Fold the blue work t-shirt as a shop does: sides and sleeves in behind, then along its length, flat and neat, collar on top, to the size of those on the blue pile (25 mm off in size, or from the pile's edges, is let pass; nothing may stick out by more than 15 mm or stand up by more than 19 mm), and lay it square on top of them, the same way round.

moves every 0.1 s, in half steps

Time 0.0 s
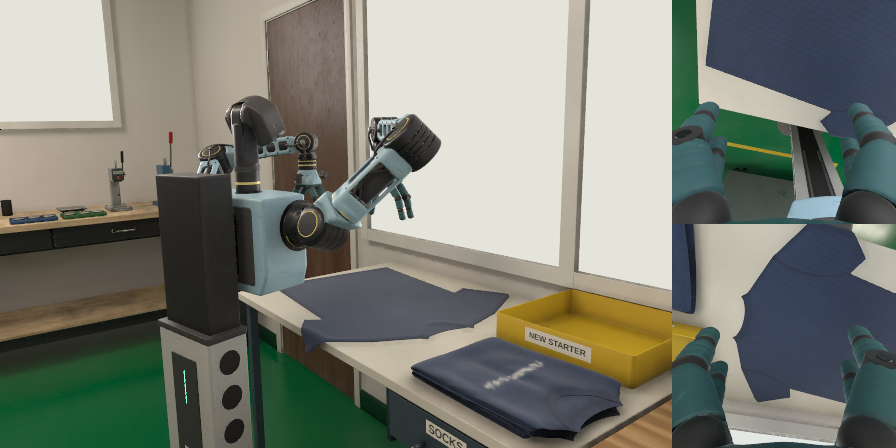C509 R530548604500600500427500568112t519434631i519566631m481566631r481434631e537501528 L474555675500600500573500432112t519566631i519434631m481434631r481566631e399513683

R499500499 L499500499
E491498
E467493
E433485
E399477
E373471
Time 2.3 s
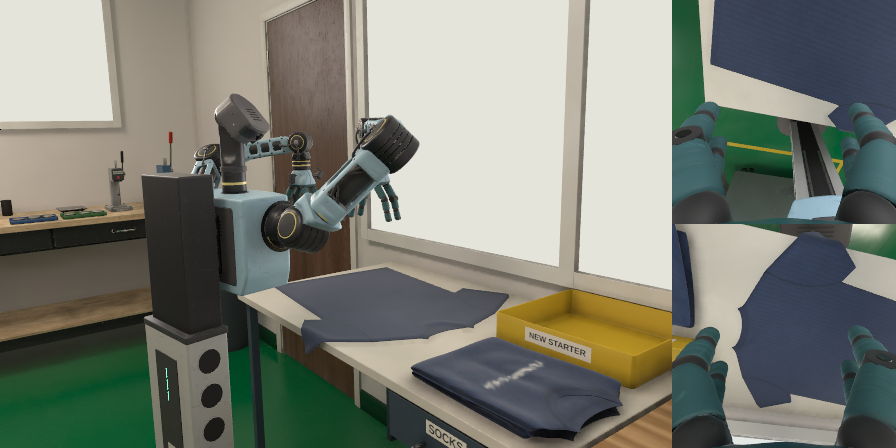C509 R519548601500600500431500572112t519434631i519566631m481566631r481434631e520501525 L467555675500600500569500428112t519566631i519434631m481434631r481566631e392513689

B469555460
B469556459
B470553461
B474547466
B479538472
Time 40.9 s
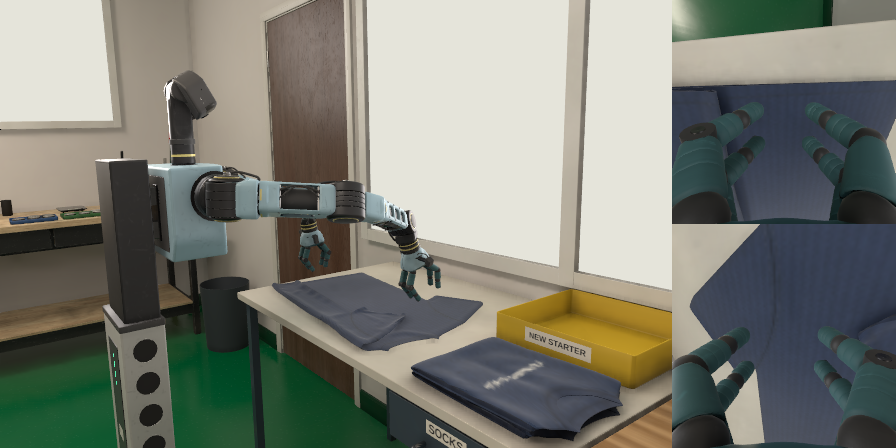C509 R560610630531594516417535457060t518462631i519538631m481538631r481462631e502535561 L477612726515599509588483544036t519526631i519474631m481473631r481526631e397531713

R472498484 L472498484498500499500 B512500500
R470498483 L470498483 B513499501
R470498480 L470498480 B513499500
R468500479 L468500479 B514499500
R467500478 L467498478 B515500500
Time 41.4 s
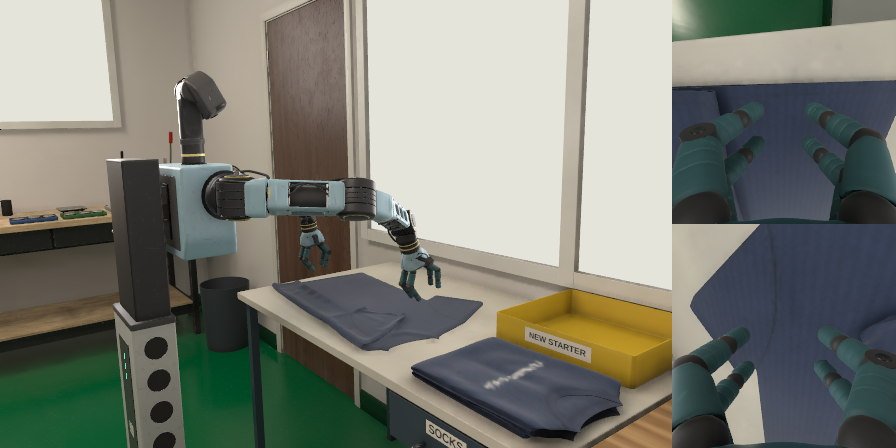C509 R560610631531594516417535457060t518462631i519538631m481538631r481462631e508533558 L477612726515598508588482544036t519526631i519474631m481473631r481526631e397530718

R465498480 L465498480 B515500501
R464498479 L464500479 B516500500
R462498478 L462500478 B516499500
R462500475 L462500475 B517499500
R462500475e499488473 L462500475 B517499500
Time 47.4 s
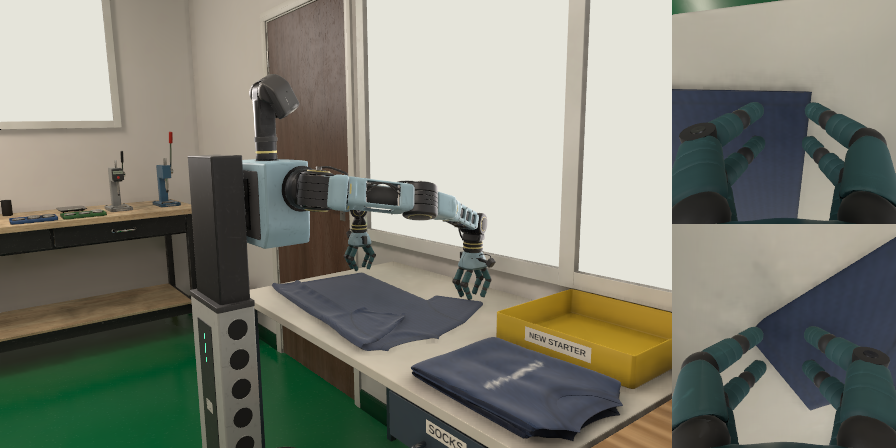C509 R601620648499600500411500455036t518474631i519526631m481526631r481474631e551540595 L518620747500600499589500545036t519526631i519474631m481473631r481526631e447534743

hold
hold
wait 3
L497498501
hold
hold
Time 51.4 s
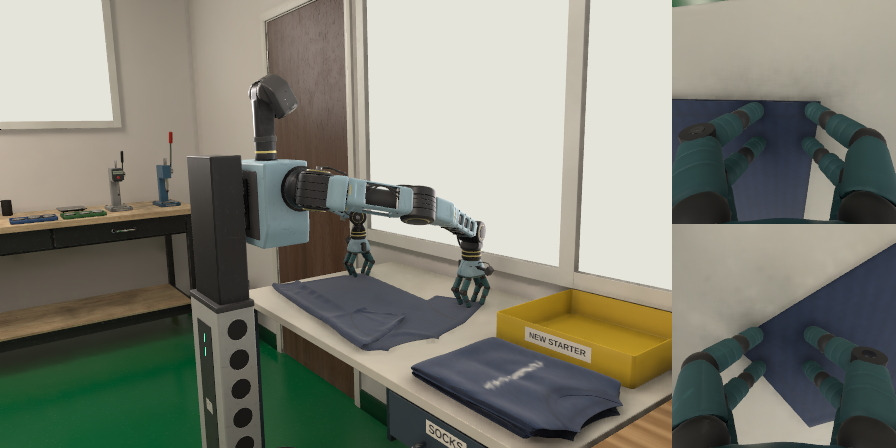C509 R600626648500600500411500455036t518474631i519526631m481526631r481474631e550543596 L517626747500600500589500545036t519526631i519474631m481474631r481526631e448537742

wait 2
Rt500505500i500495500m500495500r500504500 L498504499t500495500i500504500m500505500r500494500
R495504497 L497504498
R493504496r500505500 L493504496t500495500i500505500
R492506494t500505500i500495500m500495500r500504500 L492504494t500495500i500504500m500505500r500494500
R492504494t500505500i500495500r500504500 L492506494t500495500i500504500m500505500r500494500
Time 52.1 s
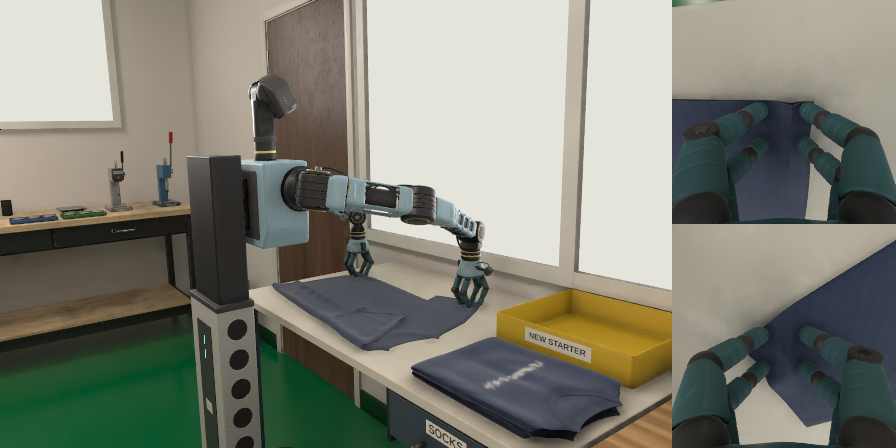C509 R599626647500600500411500455026t518479631i519521631m481521631r481478631e550543595 L516626746500600500589500545026t519521631i519478631m481478631r481520631e447537742

R492504494i500495500m500496500r500504500 L492506494t500495500i500504500m500505500
R492504494t500505500i500496500m500496500r500504500 L492504494t500495500i500504500m500505500r500494500
R492504494t500505500i500496500m500496500r500504500 L491504496t500495500i500504501r500495500
R492506494t500505500i500496500m500496500r500504500 L491504496t500495500i500503501m500504500r500495500
R492504494t500505500i500496500m500496500r500499500 L491506496t500495500i500504500m500504500r500495500
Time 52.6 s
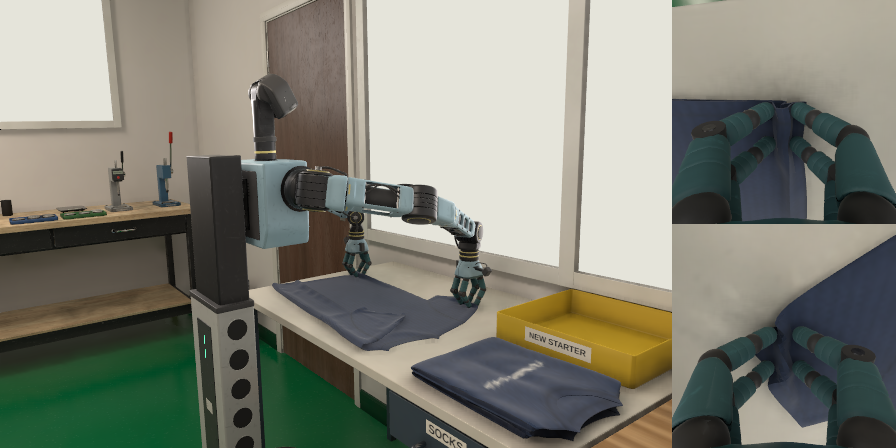C509 R597626646500600500411500455012t518487631i519515631m481515630r481483630e551542593 L515626745500600500589500545013t519513631i519484631m481485631r481513631e446537743

R492504494t500505500i500496500 L491506496t500495500i500504500m500504500r500495500
R492504494t500505500i500496501m500497501r500497501 L491504496t500495500i500504500m500504500r500494500
R492506494t500505500m500502501 L491504496t500495500i500504501m500504501r500494500
Rt500505500i500502501 L492506497t500494499i500504500m500504500r500494499
R495506497t500505500i500503500 Lt500494499i500505500m500505500r500493499
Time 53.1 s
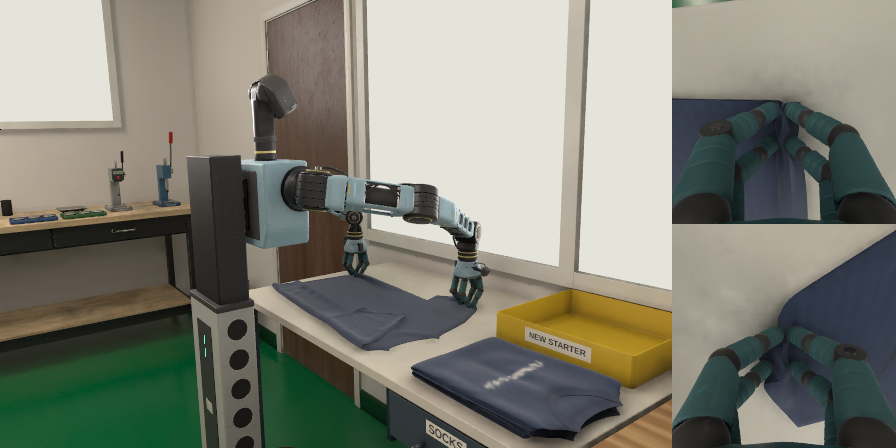C509 R596626646501600500411501455002t518493631i519511631m481513631r481480631e551541591 L514626745500600500589500545003t519507632i519489631m481488632r481508632e445536743

Rt500506499 Lt500494500i500505500m500506500r500493499
R497504498t500504498i500496499m500496499r500504499 L496506499t500499499r500498499
Rt500513492i500478490m500480490r500521491 L496506499t500494497i500507497m500508497r500492496
R497506498t500522485i500464478m500466479r500535481 Lt500482490i500525487m500525486r500474485
Rt500527481i500460471m500465474r500536476 Lt500473483i500537474m500537473r500461472
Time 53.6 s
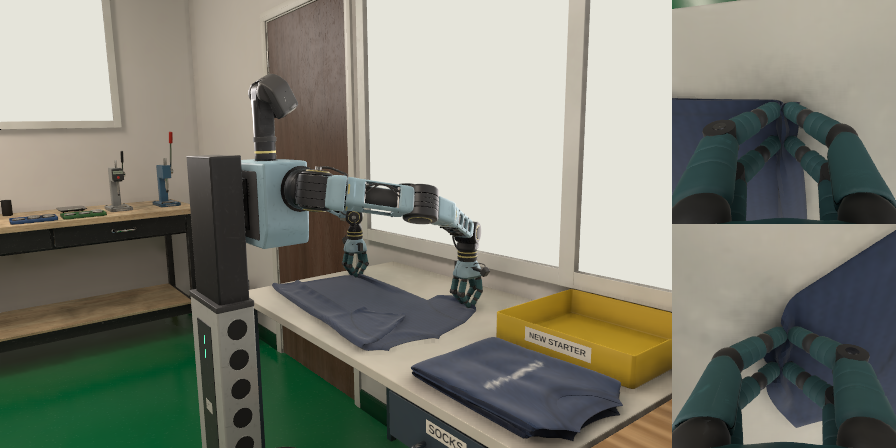C509 R596626646500600500411500455000t518495631i519511630m481505628r481489628e551541591 L513626745500600500589500545000t519506632i519490632m481490632r481507632e445536743

Rm500469477r500532478 Lt500469479i500541468m500541467r500457465
hold
Lt500470480
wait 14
R490490493 L494502498501500498500
R481476490502502501500 L491498496
R471460486503502499500 L487492494502500497500
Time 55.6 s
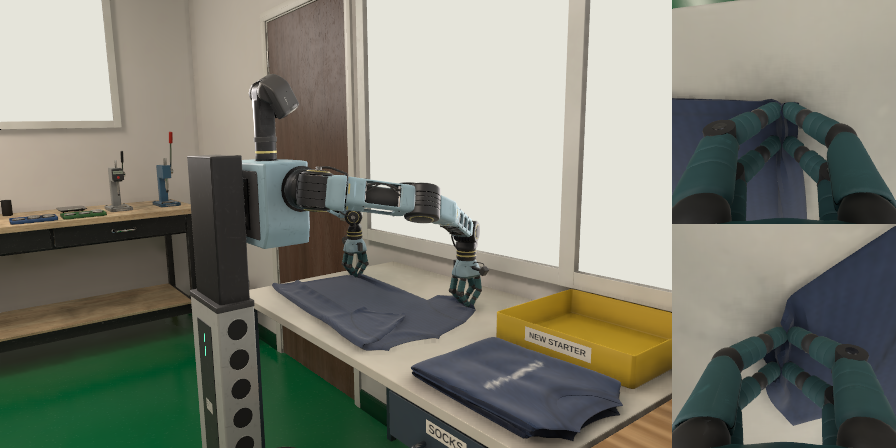C509 R595625645500600500411500455000t518496631i519510630m481505628r481489628e551540589 L513626745501600501589499545000t519506631i519490631m481490632r481506632e444536744

R464450481502500497500 L486488493
R459444478502500497500 L484484492501500496500
R455442477503500495500 L484482492502500494500
R453440476 L482480491502500494500
R452438475503500495500 L482480491503500495500
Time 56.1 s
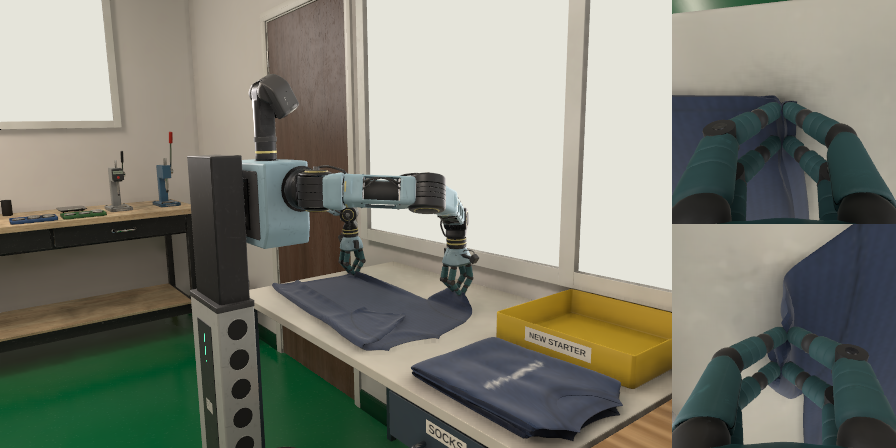C509 R587613641504600502411504455000t518496631i519510630m481505628r481489628e552533576 L510622743504600502589495545000t519506631i519490631m481490632r481506632e439534746

R447436472502500497500 L479480491503500495500
R443436470503500495500 L479480491503500495500
R441438470503500495500 L478480490504500493500
R439442469503500495500 L478482490503500492500
R436446467502500494500 L478482490503500492500
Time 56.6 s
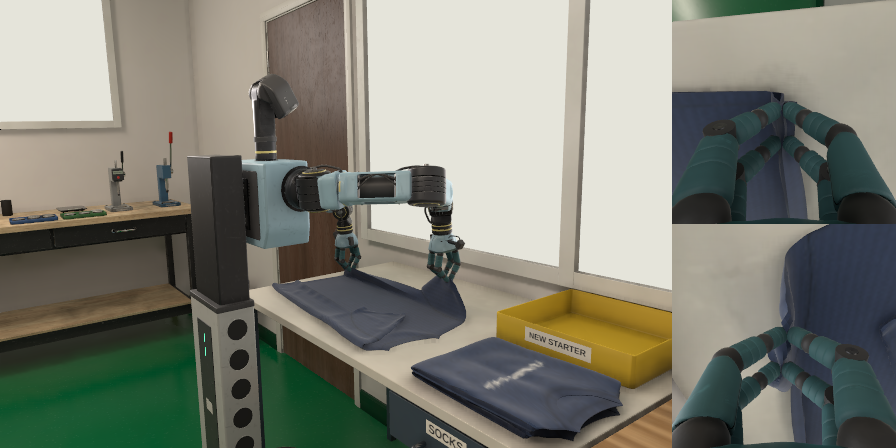C509 R576601635508600505411510455000t518496631i519510630m481505628r481489628e550527563 L507619741509600505589490545000t519506631i519491631m481490632r481506632e433531747

R434450466502500494500 L479484488503500492500
R432454465502500494500 L477486487504500493500
R429460465503500495500 L477488487504500493500
R429468465504500493500 L474490488504500493500
R431476466504500493500e473494454 L476490489503500492500
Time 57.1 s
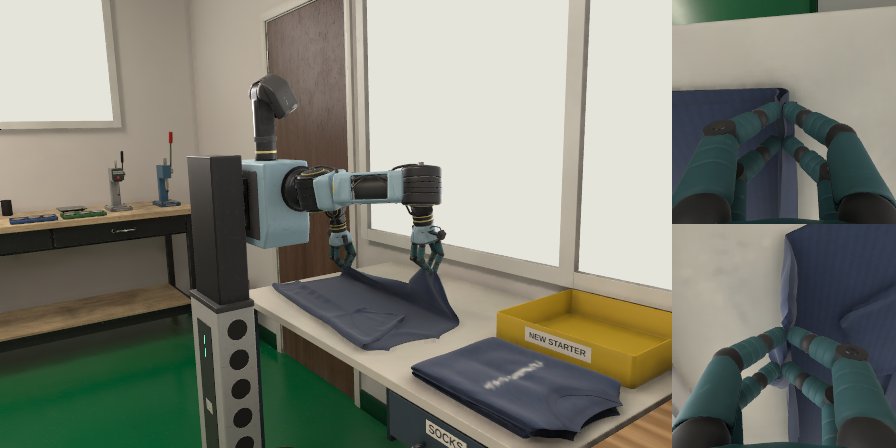C509 R562593629514599508412516456000t518496631i519510630m481505628r481489628e545526550 L502616739514599508588484545000t519506631i519491631m481490632r481506632e427530749

R450486474e482496469 L482494491e481498504
R471492486 Le492498502
hold
hold
hold
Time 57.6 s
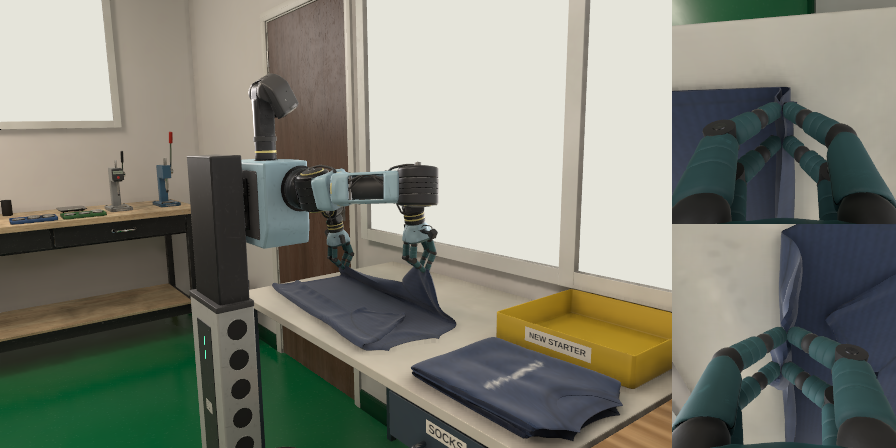C509 R558592626515599508412517456000t518496631i519510630m481505628r481489628e542525546 L501616738515598508588483545000t519506631i519491631m481490632r481506632e424529749

hold
hold
hold
L497498498
hold
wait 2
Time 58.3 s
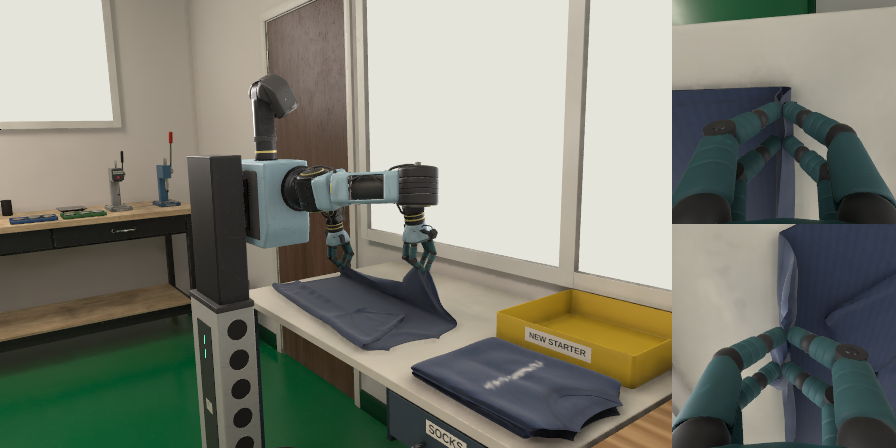C509 R558592626515599508412517456000t518496631i519510630m481505628r481489628e542525546 L501615738515598508588483545000t519506631i519491631m481490632r481506632e424529749

hold
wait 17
R500498500 L502498501 B499500500
R503498502 L503498502 B497500500
R507498504 L507498504 B495500500
R510498507 L509498508 B493500500
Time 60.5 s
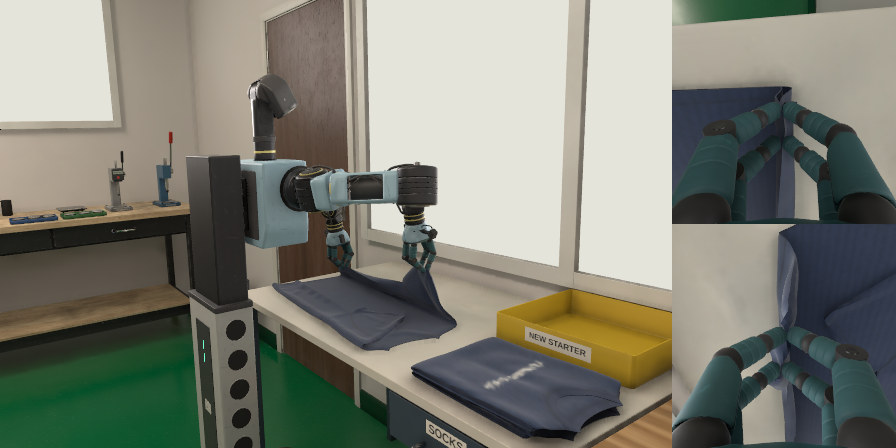C509 R557592626515599508412517456000t518496631i519510630m481505628r481489628e542525546 L500615738515599508588483545000t519506631i519491631m481490632r481506632e423529748

R514500512 L514498512 B491500500
R519500515 L517500514 B490500500
R521500516 L522500514 B489499500
R525498517 L524500518 B487499500
R528498519 L528498519 B485500500
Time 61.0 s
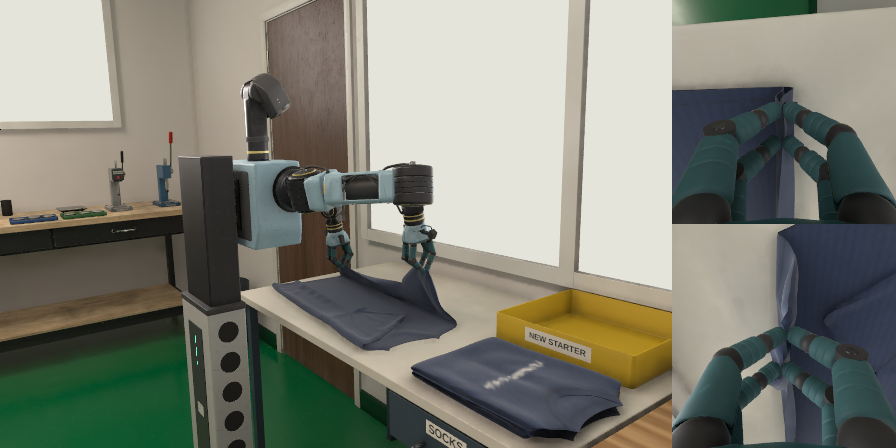C509 R557592626514599508412517456000t518496631i519510630m481505628r481489628e539525546 L500616738515599508588483545000t519506631i519491631m481490632r481506632e422530745

R528498519 L528498519 B485500499
R530498524 L529498521 B484500499
R532498524 L532498524 B483499500
R534498525 L534498525 B483499500
R532498524e512490532 L532498524 B483499500
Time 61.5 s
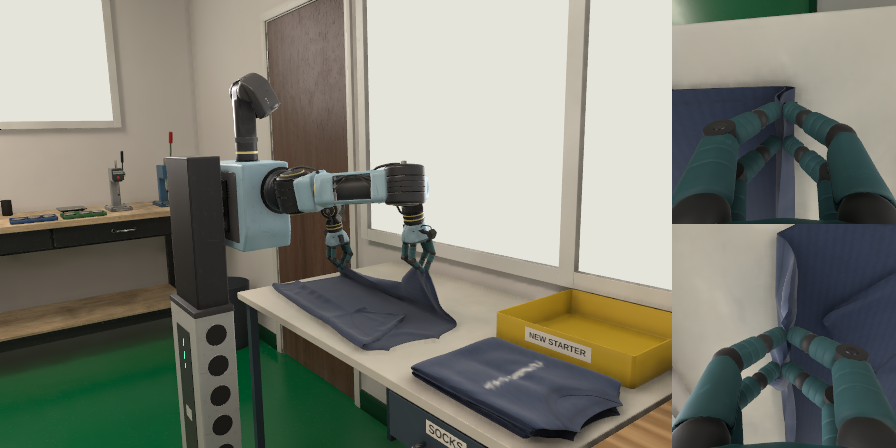C509 R557592625514599508412517456000t518496631i519510630m481505628r481489628e535524547 L500615737515599508588483544000t519506631i519491631m481490632r481506632e421531739

R534500525 L534498525e537500491 B483500500
R534498525 L532498524 B483500500
R532496524 L531498525 B484500499
R531498523 L531498523 B484500499
R529500521 L530498520 B485500500
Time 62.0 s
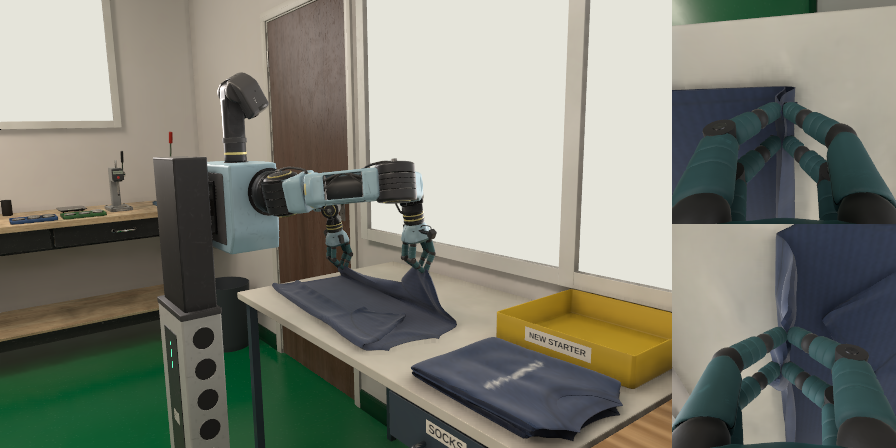C509 R557592625514599508412516456000t518496631i519510630m481505628r481489628e530523548 L500616738515599507588483544000t519506631i519491631m481490632r481506632e421531732

R527498520 L527498520 B486499500
R524498518 L524498518 B488499500
R523498515 L521500516 B489500500
R520500513 L518500512 B491500500
R514498512 L514500512 B492500500
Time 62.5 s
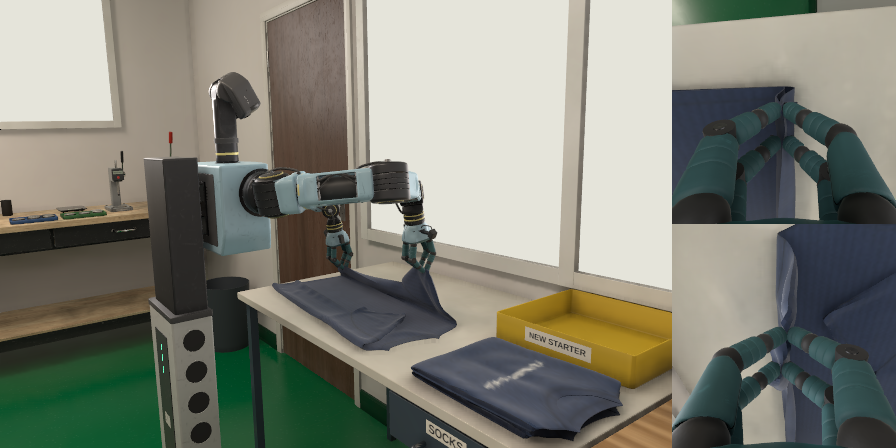C509 R557592626515599508412517456000t518496631i519510630m481505628r481489628e526523549 L500616738515599507588483544000t519506631i519491631m481490632r481506632e420533727

R511498509 L511498509 B494500500
L508498505 B496500500
R505498503
L502498501
hold
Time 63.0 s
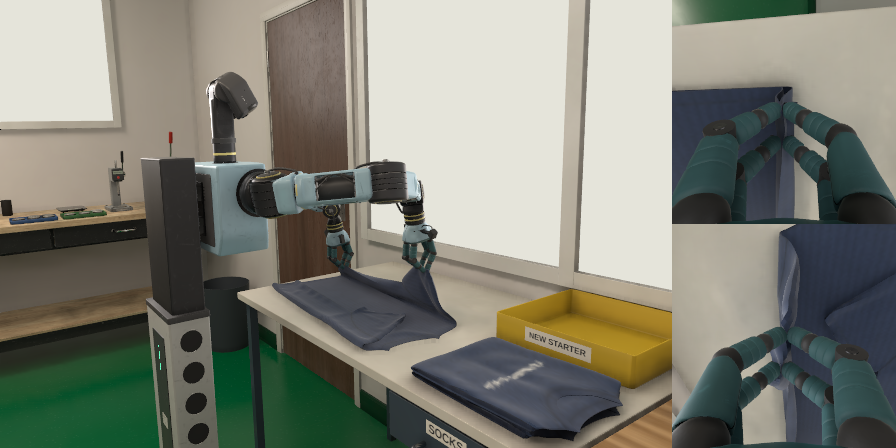C509 R558592626515599508412517456000t518496631i519510630m481505628r481489628e525523550 L501616738515599508588483544000t519506631i519491631m481490632r481506632e421533725

hold
hold
hold
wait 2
R495500497
R474498488501500496500 L492496495502500497500
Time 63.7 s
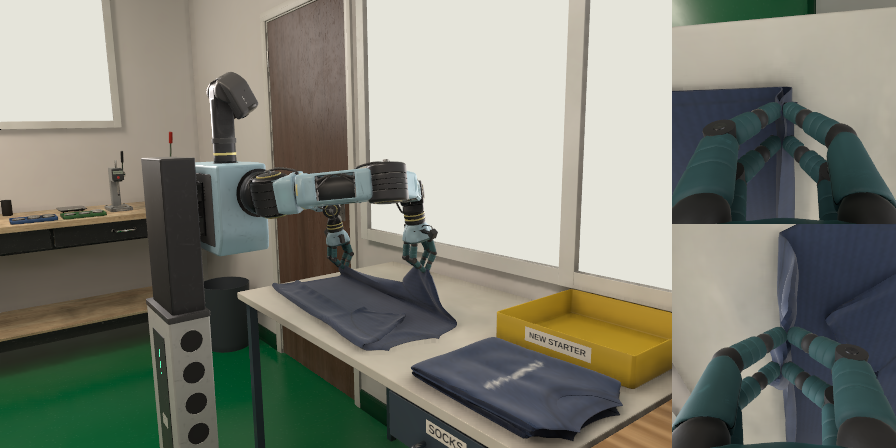C509 R558592626515599508412517456000t518496631i519510630m481505628r481489628e525523550 L501615738515598508588483544000t519506631i519491631m481490632r481506632e421533725

R452500475502498494500 L486494493503498495500
R435506467503498492500 L479494489504498493500
R428516464503498492500 L476498489503500492500
R429526466503500492500 L474504488503500492500
R431534467504500493500 L476508489503500492500
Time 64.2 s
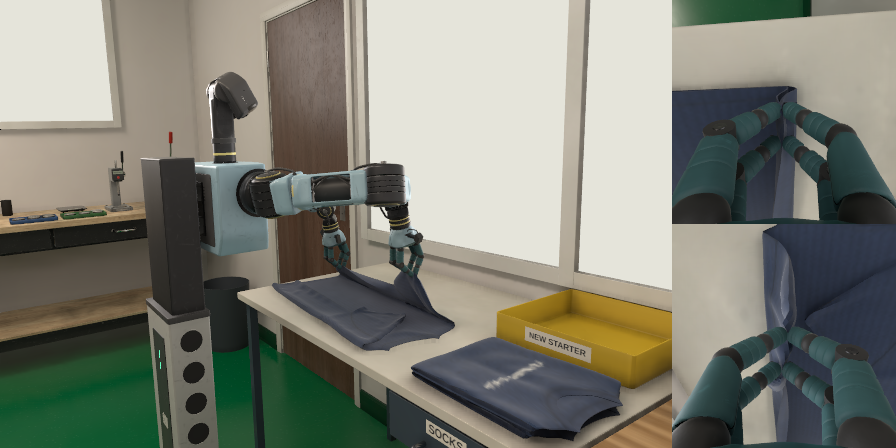C509 R547594621520597510413523456000t518496631i519510630m481505628r481489628e523524541 L497615737520598510587478544000t519506631i519491631m481490632r481506632e415532727

R434540466504500493500 L477510487503500492500
R435544467504500493500 L477510487503500492500
R437548468504500493500 L477512487504500493500
R439552469503500495500 L479512489504500493500
R442554472503500495500e493518481 L481514490504500493500
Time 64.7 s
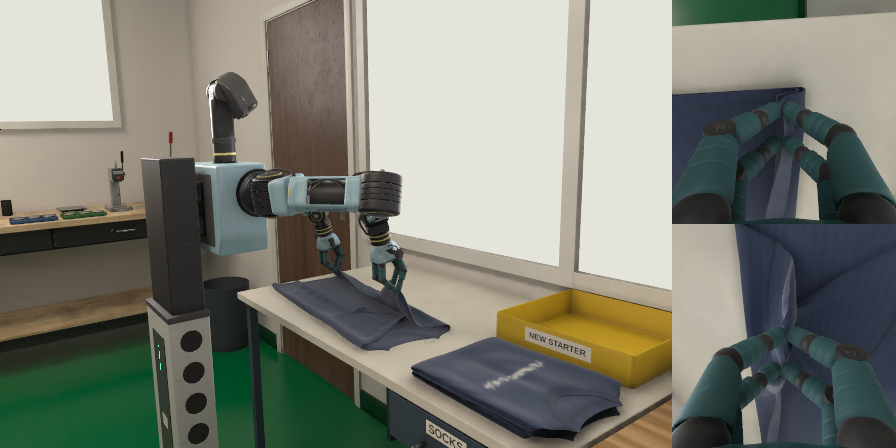C509 R534603614525596513415528456000t518496631i519510630m481505628r481489628e520528534 L493617734525596513586472544000t519506631i519491631m481490632r481506632e410532729

R444554473e493516488 L481514490502500494500
R447554475502500497500 L482514491502500494500
R452554475502500497500 L482514491502500494500
R455552478503500495500 L484514492
R459550478 L486512493502500497500
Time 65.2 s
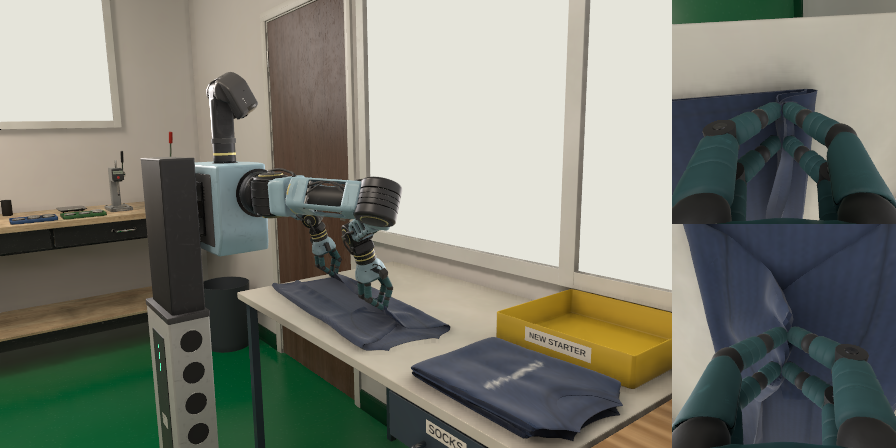C509 R525614609528595515415532457000t518496631i519510630m481505628r481489628e518532531 L490620733529595514584468543000t519506631i519491631m481490632r481506632e406533730

R463544480502500497500 L487512494502500497500
R468540484502500497500 L489510495502500497500
R478528490
R487514494 L495502497
hold
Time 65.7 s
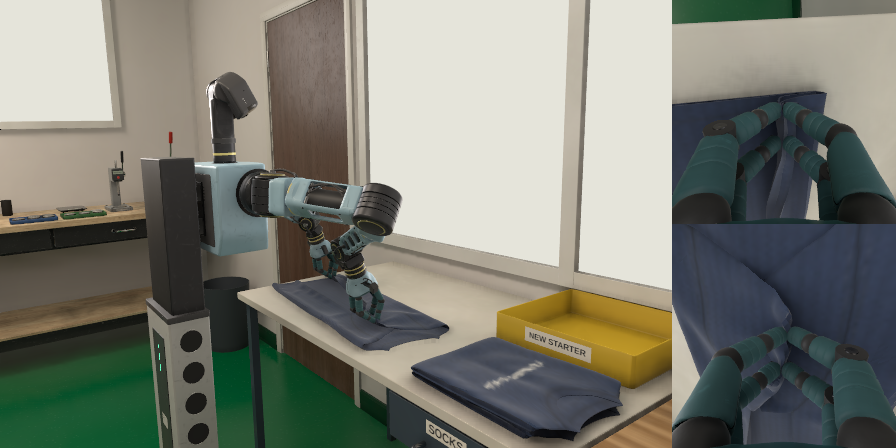C509 R519621607530594516416534457000t518496631i519510630m481505628r481489628e518536531 L488622732530594516584466543000t519506631i519491631m481490632r481506632e405534730

hold
hold
hold
hold
R500500500
hold
R500500500 Li500540469
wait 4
L497498498
R497498498497500501500t500518487i500470480m500478485r500524485 L495498497t500478485i500532477m500534476r500467475
